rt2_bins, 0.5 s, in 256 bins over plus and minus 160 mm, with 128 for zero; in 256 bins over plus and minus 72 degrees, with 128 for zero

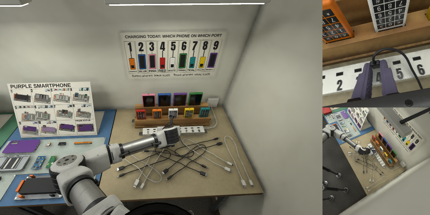R 783 -62 49, 72 -1 -69, 0 -100 2, 15. Base. Head -3 44. Camera 251 -4 724, 72 -3 -69, -5 -100 0

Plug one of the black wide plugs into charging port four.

0 128 127 130 128 126 128 254 128 128 128 128 128
